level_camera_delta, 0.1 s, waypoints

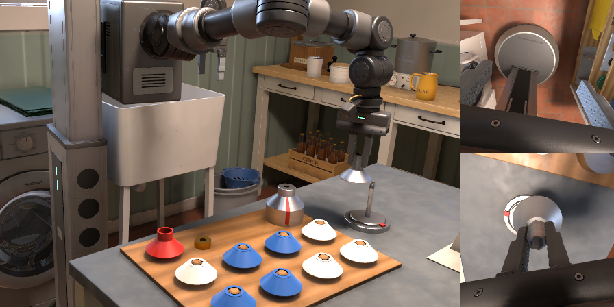R 317 370 1157, -1 100 0, -89 -1 45, 21. L -47 273 1686, 0 100 0, 53 0 -85, 110. Base. Camera 536, 2 30 95, 100 -6 0

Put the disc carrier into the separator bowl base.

R520498508500504499491 L500500501500500500500 B500500500
